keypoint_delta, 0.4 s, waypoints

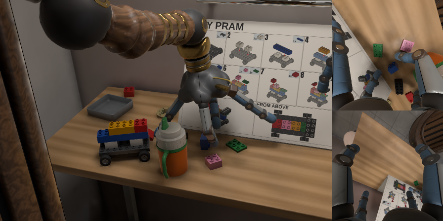R 365 495 880, 0 100 0, -78 0 62, 195, tips 0 -110 179, 109 0 179, 0 109 179, -109 0 179. L 54 667 1081, 15 99 -2, -16 0 -99, 63, tips 0 41 179, 143 0 160, 0 -41 179, -146 0 158. Base. Camera 716, -5 48 88, 99 10 0

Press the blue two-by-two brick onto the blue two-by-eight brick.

R500500500 L496508497473506527477500503t500492500i503500498m500509500r499500500 B500500500
